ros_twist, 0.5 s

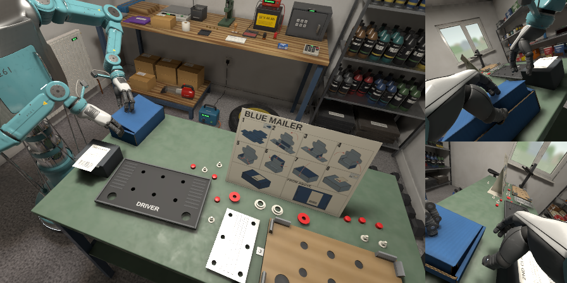R 457 22 926, 6 34 -94, 99 -17 0, 58, tips 13 11 124, 21 84 125, 4 84 125. L 412 158 920, 19 -46 -87, -88 31 -35, 41, tips 15 -22 124, 22 -73 125, 5 -83 125. Base. Camera 1009 -492 1540, -19 68 -70, 95 32 6

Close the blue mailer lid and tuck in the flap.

right_twist: {linear: {x: -0.001, y: -0.006, z: 0.005}, angular: {x: 0.00, y: 0.00, z: 0.00}}
right_gripper: {position: 0.060}
right_thumb: {thumb_x: 0.000, thumb_y: 0.000, thumb_z: 0.000}
right_index: {index_x: 0.000, index_y: 0.000, index_z: 0.000}
right_middle: {middle_x: 0.000, middle_y: 0.000, middle_z: 0.000}
left_twist: {linear: {x: -0.013, y: 0.002, z: -0.047}, angular: {x: 0.09, y: 0.23, z: 0.00}}
left_gripper: {position: 0.041}
left_thumb: {thumb_x: 0.000, thumb_y: 0.005, thumb_z: 0.000}
left_index: {index_x: -0.001, index_y: -0.004, index_z: 0.000}
left_middle: {middle_x: -0.002, middle_y: 0.019, middle_z: -0.001}
cmd_vel: {linear: {x: 0.000, y: 0.000}, angular: {z: 0.000}}
